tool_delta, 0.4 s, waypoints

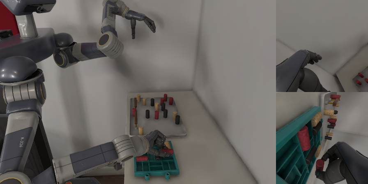R 100 558 576, 82 57 3, -4 -1 100, 8, tips 15 31 124, 15 63 125, 7 44 65, -10 42 58, -22 41 52. L 26 183 1072, 31 95 9, -95 30 10, 96, tips 15 12 123, 21 -106 124, 4 -106 125, -13 -107 122, -28 -104 102. Base. Camera 1471, -1 45 89, 100 2 0

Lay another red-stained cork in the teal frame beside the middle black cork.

R507496509499499499492t500506498i501494498m500500500r500500500l500500500 L500500500 B500500500
